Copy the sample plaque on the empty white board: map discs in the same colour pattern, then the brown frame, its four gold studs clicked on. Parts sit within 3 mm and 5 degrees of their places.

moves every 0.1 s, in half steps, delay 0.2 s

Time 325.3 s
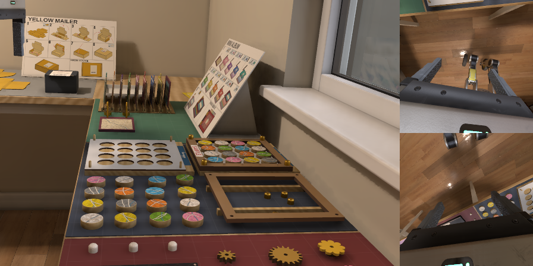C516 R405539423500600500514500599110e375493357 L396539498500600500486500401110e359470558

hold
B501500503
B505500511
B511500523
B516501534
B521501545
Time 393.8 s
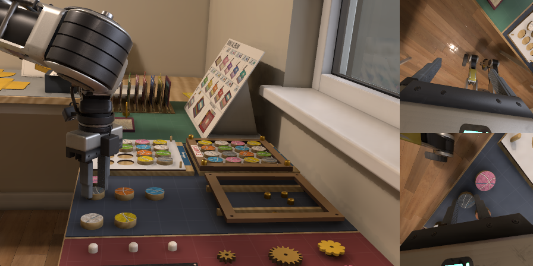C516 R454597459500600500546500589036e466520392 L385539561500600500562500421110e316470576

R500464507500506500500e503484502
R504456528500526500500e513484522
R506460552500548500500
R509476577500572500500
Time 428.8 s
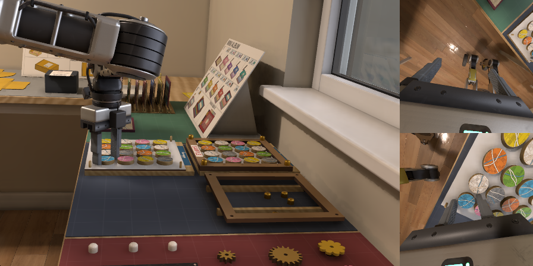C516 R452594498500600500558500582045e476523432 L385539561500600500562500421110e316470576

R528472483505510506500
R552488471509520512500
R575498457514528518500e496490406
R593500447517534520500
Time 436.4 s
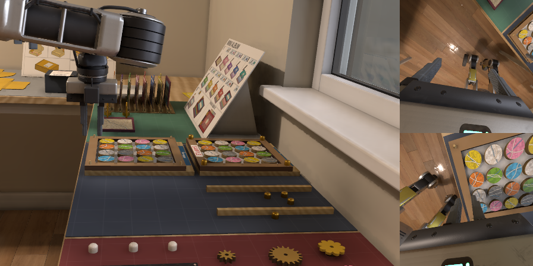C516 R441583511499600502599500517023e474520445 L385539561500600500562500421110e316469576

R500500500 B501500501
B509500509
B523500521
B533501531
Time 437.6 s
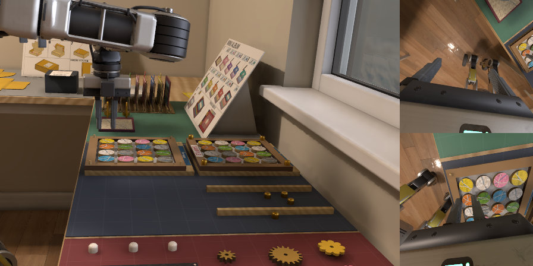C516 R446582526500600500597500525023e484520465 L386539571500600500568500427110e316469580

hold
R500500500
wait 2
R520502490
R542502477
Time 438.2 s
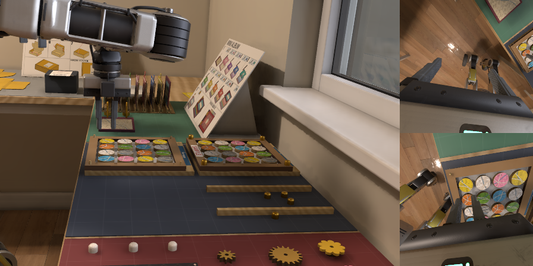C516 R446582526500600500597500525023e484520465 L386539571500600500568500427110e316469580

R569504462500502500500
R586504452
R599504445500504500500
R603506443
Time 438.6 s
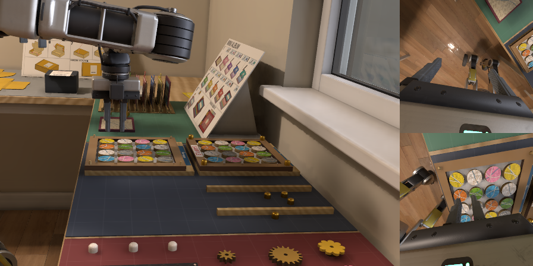C516 R454583521500600500597500525023e487519457 L386539572500600500568500427110e316469580

R605506441
R605506441500502500500
R605506441500504500500
R607506441
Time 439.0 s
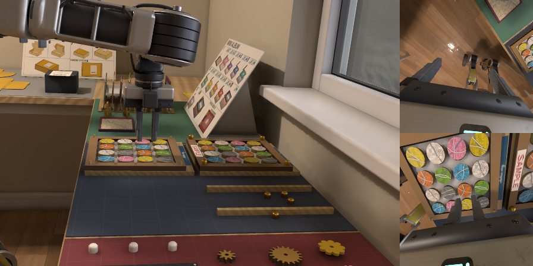C516 R476584509500600500597500523023e489518438 L386539571500600500568500427110e316469580

R607506441498504499500e493490452
R606504442e495488466
R606504442
R605506441500502500500
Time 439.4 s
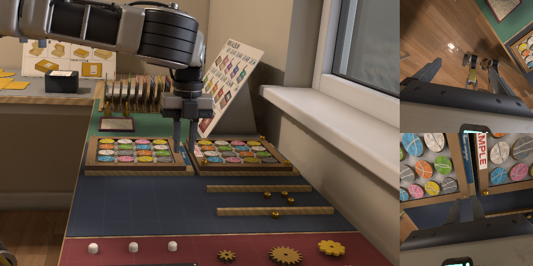C516 R498585496499600500598500521023e487516426 L386539571500600500568500427110e316469580

R606506442501504498500
R603506443
R595508447498502499500
R585510454498502499500
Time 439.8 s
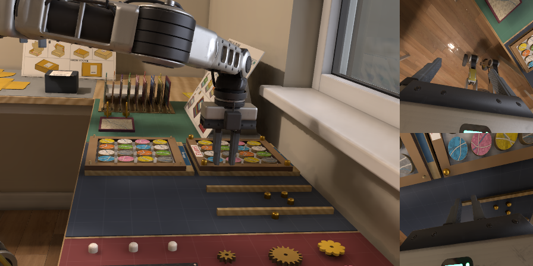C516 R521586483500600500598500519023e486516421 L386539571500600500568500427110e316470580

R563520467
R541528479
R520530490500500500500
R507524498
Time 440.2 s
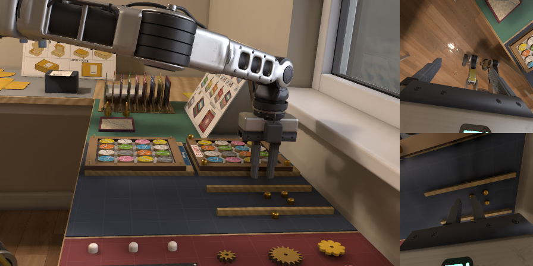C516 R538589472500600500598500517023e487518424 L386539572500600500568500427110e316470580

R500514500
R500506500
hold
hold
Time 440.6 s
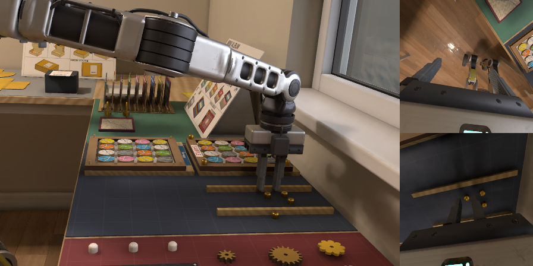C516 R541594471500600500598500517023e487520427 L386539572500600500568500427110e316470580

R500508500
R500514500500502500500
R502516501
R500512500500500500496
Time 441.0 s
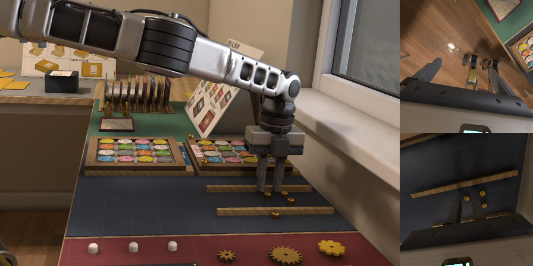C516 R541595471500600500598500517023e487520427 L386539571500600500568500427110e316470580

R499508502
R500504500
hold
hold
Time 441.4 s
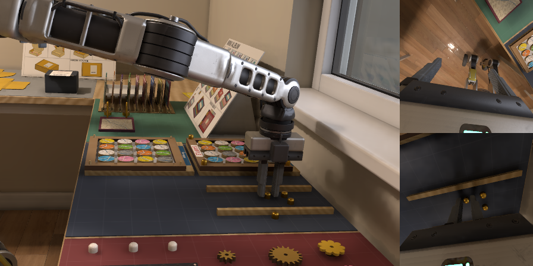C516 R541597471500600500599500517019e487522428 L386539571500600500568500427110e316470580

R500500500500500500493
hold
R500500500500500500493
R500500500500500500493
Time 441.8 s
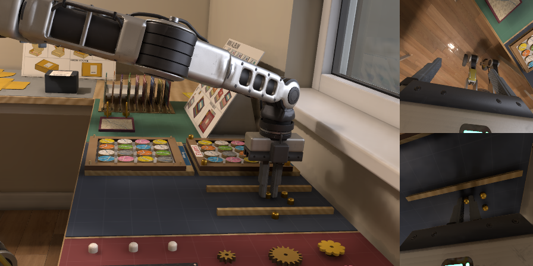C516 R541598471500600500599500517013e487522428 L386539571500600500568500427110e316470580

R500496500500500500493
R499480502
R495464506
R481456526
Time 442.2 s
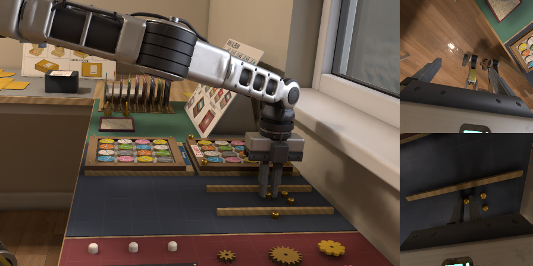C516 R541597471500600500599500517013e487522428 L386539571500600500568500427110e316470580

R465458546
R449470567
R437482583e505488526
R433492589500500500500
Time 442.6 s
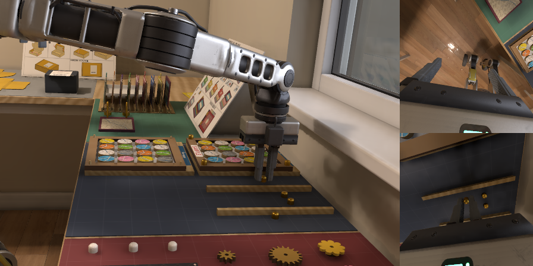C516 R537589476500600500599500517013e487518426 L386539571500600500568500427110e316470580

R431496591
R431500591
R431500591
R433500589
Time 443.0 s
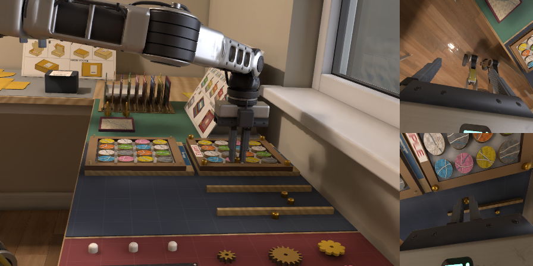C516 R524587495500600500599500517013e489517433 L386539572500600500568500427110e316469580

R433502589
R431502591
R431500591
R433500589
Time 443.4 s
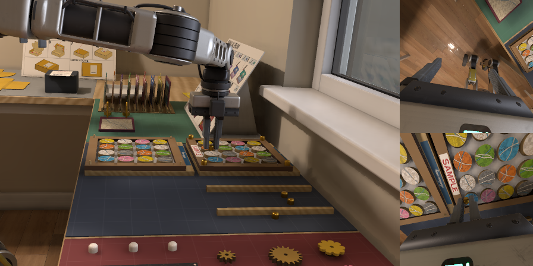C516 R510587514500600500599500517013e488518447 L386539571500600500568500427110e316469580

R434500588
R437500583
R445500573
R460500553
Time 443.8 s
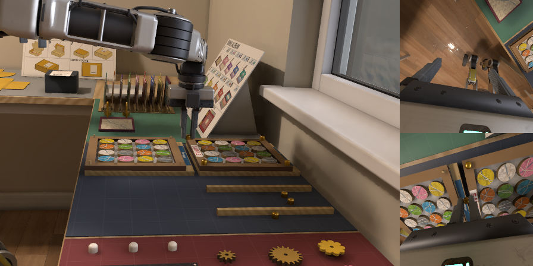C516 R496587534500600500599500517013e485520464 L386539571500600500568500427110e316469580

R475502534
R490506517
R497510508
R499508502
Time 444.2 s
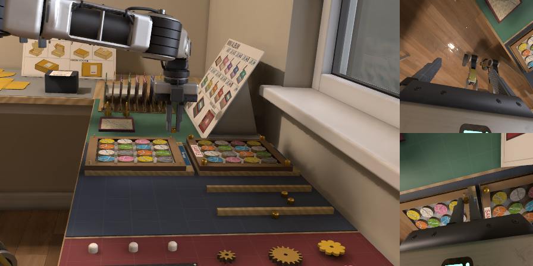C516 R487587546500600500599500517013e480521475 L386539572500600500568500427110e316469580

hold
hold
hold
R499504502
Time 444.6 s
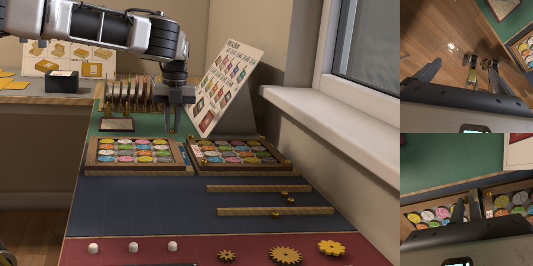C516 R486588547500600500599500517013e479521476 L386539571500600500568500427110e316469580

R499510502
R499512502
R500512500
R500512500
R500518500
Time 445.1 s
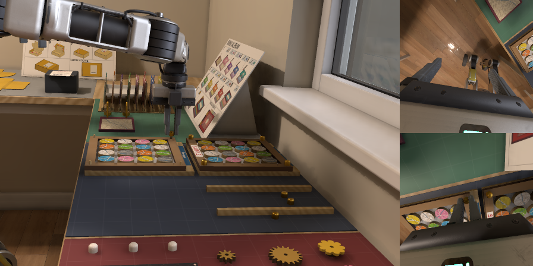C516 R486590547500600500599500517013e479522476 L386539572500600500568500427110e316469580

R500522503
R500524503
R500526503
hold
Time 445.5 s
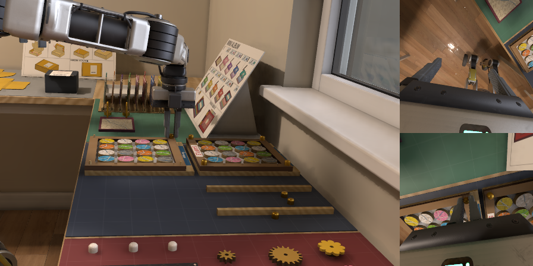C516 R486591547500600500599500517013e478523477 L386539571500600500568500427110e316469580

hold
hold
R500512500
R502506501
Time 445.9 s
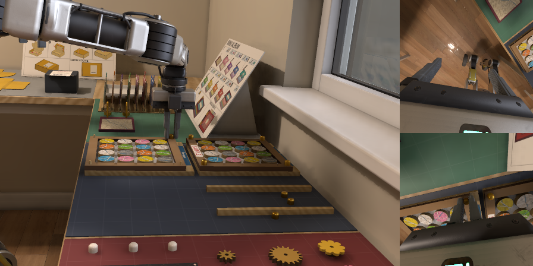C516 R486592547500600500599500517013e478523477 L386539571500600500568500427110e316469580

R502500501
R502496501
R502494501
hold
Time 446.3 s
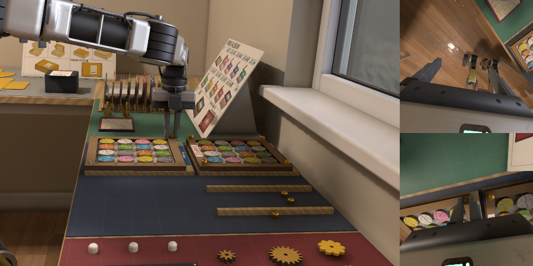C516 R486592547500600500599500517013e478523477 L386539571500600500568500427110e316469580

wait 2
R500498503
R499500502500500500511
R500500500
hold
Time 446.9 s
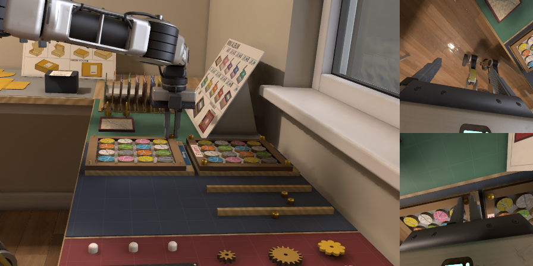C516 R486592547500600500599500517013e478523477 L386539572500600500568500427110e316469580

hold
R498500499
R500486497
R505470494498498499500
R522474477498488499500e516478479
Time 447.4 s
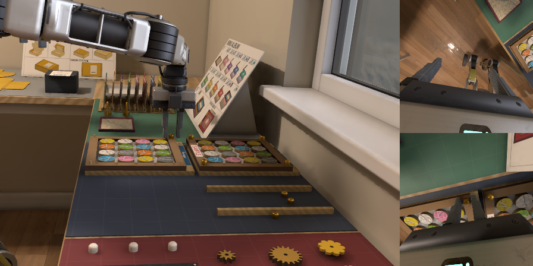C516 R486592547500600500599500517024e478523477 L386539572500600500568500427110e316469580

R541490456497478500500
R562500431496468499500
R574500418494462498500
R579500412494458498500
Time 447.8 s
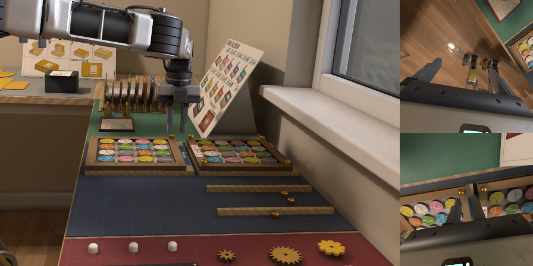C516 R491587542500600499597500525024e481520472 L386539572500600500568500427110e316470580

R579500412494458498500
R582500411495458496500
R582500411495458496500
R581500413494456495500
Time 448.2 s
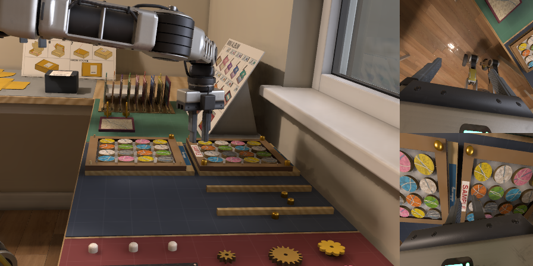C516 R506587524503600495585500552024e487518458 L386539572500600500568500427110e316470580

R581500413494456495500
R581500413496458495500
R581500413496458495500
R582500414496458495500
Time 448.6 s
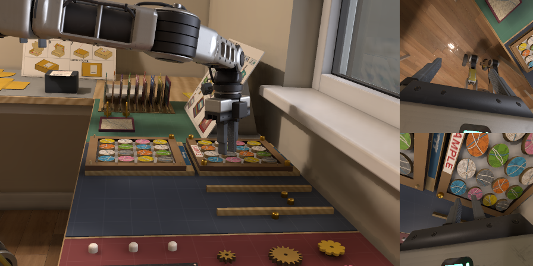C516 R523587505508599493565500576024e489517445 L386539572500600500568500427110e316470580

R581502416496458495500
R575508421499460494500
R565514431499464494500
R549520449498474496500
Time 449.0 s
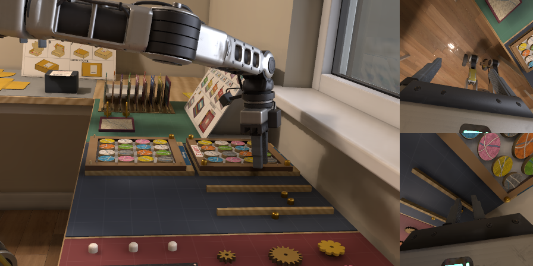C516 R541587486513599494539500592024e489517435 L386539572500600500568500427110e316470580

R531526469498484496500
R516522485500492497500
R505516494
R500508500
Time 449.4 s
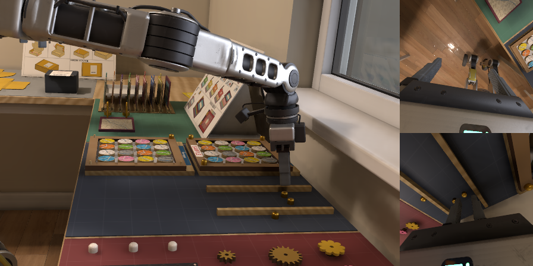C516 R551591474517598497520500598024e488519431 L386539571500600500568500427110e316470580

hold
R500500500
hold
R500502500
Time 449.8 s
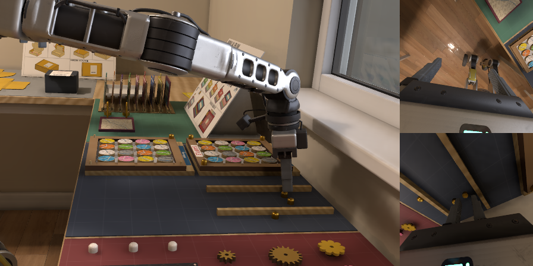C516 R552594474518598497518500598024e488520432 L386539571500600500568500427110e316470580

R500508500
R500516500499498502500
R500516500
R500512500500500500495
R500508500
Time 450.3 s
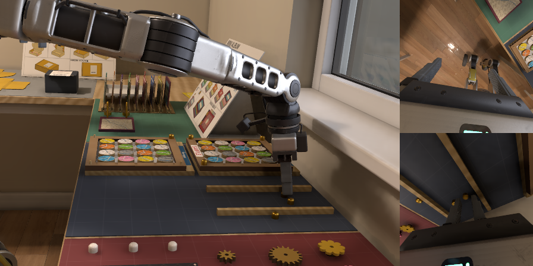C516 R552596473517598496518501598024e488521432 L386539571500600500568500427110e316470580

R500504500500500500494
hold
R500500500500500500493
R500500500500500500493
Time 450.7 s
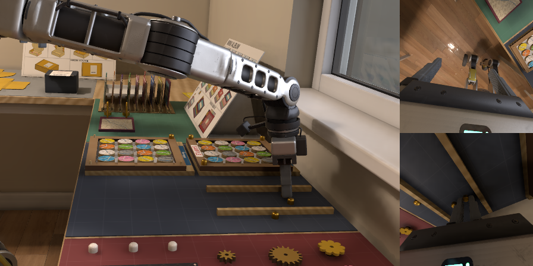C516 R552597473517598496518501598014e488522433 L386539571500600500568500427110e316470580

R500498500500500500494
R499482502
R493462502
R470454510e502470471
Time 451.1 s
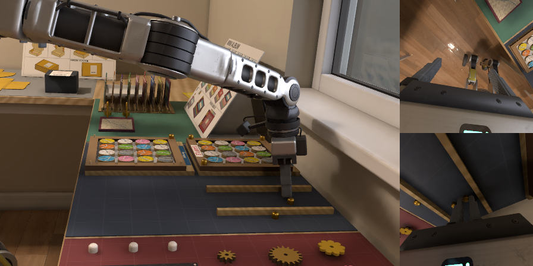C516 R552597474517598496518501598013e488522433 L386539572500600500568500427110e316470580

R443458522e499468464
R416470535
R397482540
R390494542
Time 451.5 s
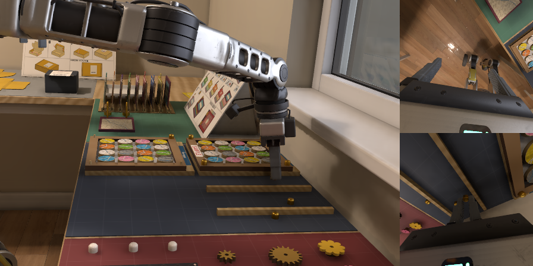C516 R543588477518598496518500598013e488516428 L386539571500600500568500427110e316470580

R389498544
R387502543
R390502542
R397502540
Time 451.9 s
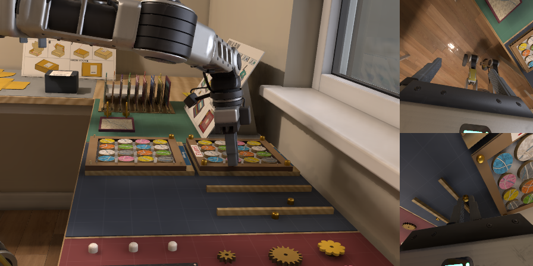C516 R520586487518598497518500598013e487514423 L386539571500600500568500427110e316470580

R409500537
R434500528
R458502516e503496520
R478508509
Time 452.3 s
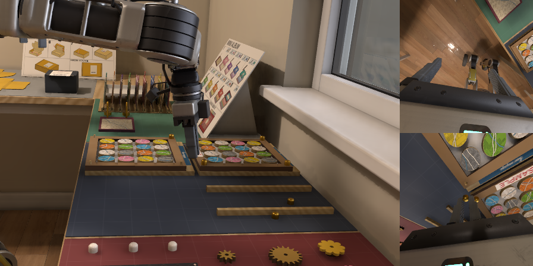C516 R500586495517598496518500598013e488515426 L386539572500600500568500427110e316470580

R492510504
R497508500
hold
hold
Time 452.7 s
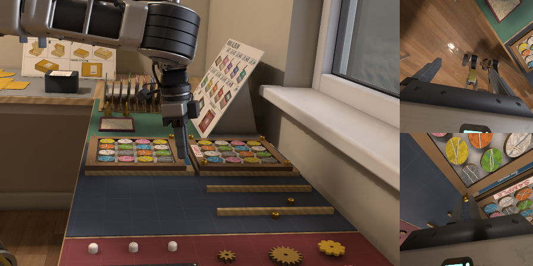C516 R496588497517598496518500598013e488515429 L386539572500600500568500427110e316469580

hold
R502506501
R502510501
R500512503
R500510500
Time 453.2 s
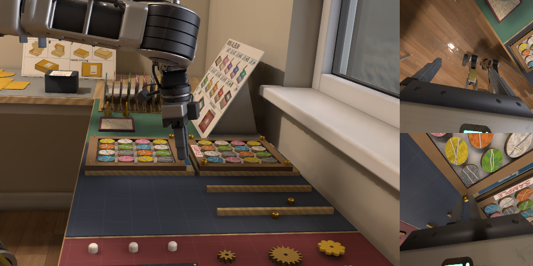C516 R496589497517598496518500598013e488515429 L386539571500600500568500427110e316469580

R500512500
R500516500
R500520500
R501526498
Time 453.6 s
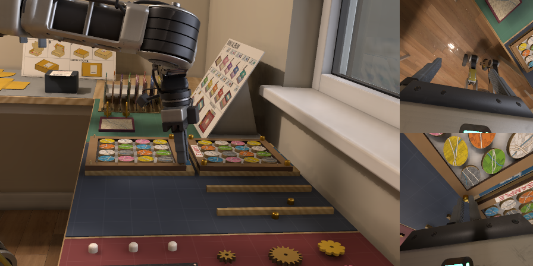C516 R496591497517598496518500598013e488516430 L386539571500600500568500427110e316469580

R501526498
hold
R500520500
hold
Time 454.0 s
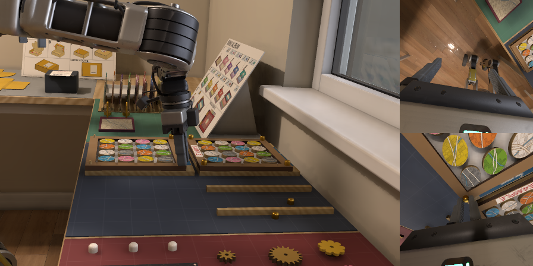C516 R496592497517598497518500598014e488517430 L386539571500600500568500427110e316469580

hold
R500510500
R500504500
R500498500
R500494500
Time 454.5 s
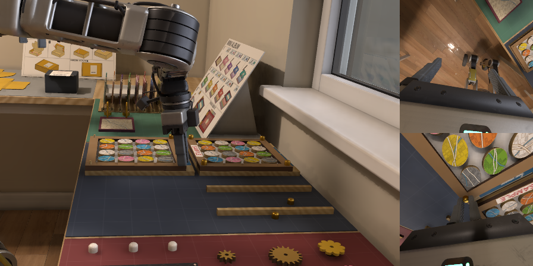C516 R496592497517598497518500598013e488517430 L386539571500600500568500427110e316469580

hold
hold
hold
hold
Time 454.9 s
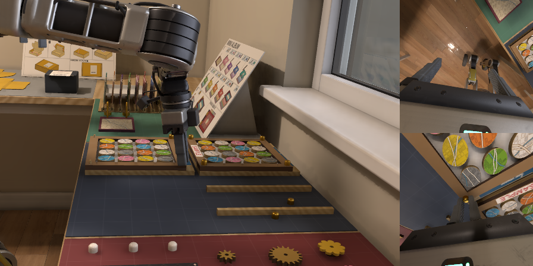C516 R496592497517598496518500598013e488517430 L386539572500600500568500427110e316469580

R500498500
R500500500501500498511
R500502500
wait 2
R500498500
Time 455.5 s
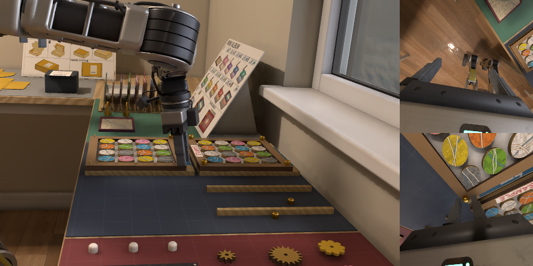C516 R496592497518598497518500598024e488517430 L386539571500600500568500427110e316469580

R501482498
R508468496
R530474483
R557490471
R587500455
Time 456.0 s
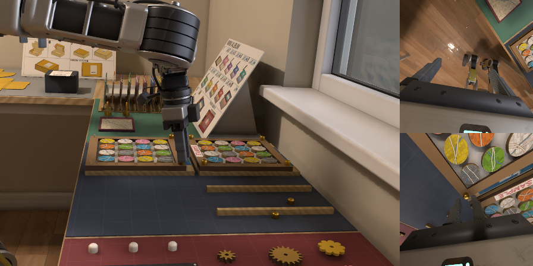C516 R497589497518598497518500598024e488516428 L386539572500600500568500427110e316469580

R604502446
R611500439
R614500438
R616500440500500500500
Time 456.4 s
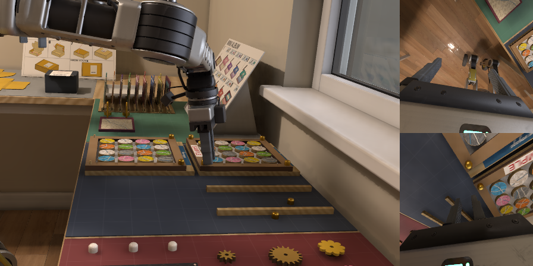C516 R513587488517598497518500598024e487515422 L386539571500600500568500427110e316469580

R612502442
R604508446
R591514453
R567522465
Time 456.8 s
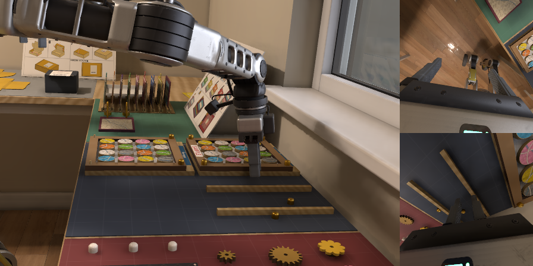C516 R537588474517599497518500598024e486515420 L386539571500600500568500427110e316469580

R544526478
R523522490
R508516499
hold
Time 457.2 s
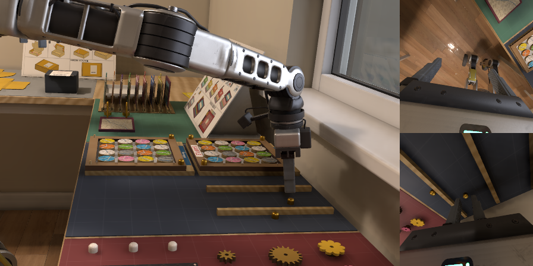C516 R552592466517599497518500598024e487518425 L386539571500600500568500427110e316469580

hold
R501500498
hold
R500502500
